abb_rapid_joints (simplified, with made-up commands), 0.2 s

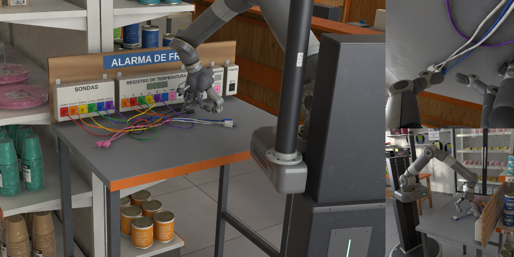R joints -20 43 12 88 -54 79 0, 604 177 46, 0 -41 -91, 91 38 -17, 22, tips 0 -24 157, 30 125 157, 0 22 160, -30 122 159. Torso joints 728. Camera -1175 637 687, 91 -20 -36, -20 -98 4
MoveAbsJ [-19.7,43.2,12.0,87.6,-54.3,78.7,-0.3], v10, fine, tool0;
g_MoveTo 22.3;
Set_thumb [0.0,-23.8,157.4];
Set_index [30.3,124.9,156.9];
Set_middle [0.0,21.9,160.3];
Set_ring [-30.3,122.3,159.2];
Set_torso [727.9];

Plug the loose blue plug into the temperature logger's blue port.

MoveAbsJ [-19.3,43.6,11.9,88.0,-54.3,77.5,0.1], v40, fine, tool0;
g_MoveTo 22.2;
Set_thumb [0.0,-24.2,157.3];
Set_index [30.3,124.3,156.4];
Set_middle [0.0,21.8,160.3];
Set_ring [-30.3,124.9,156.7];
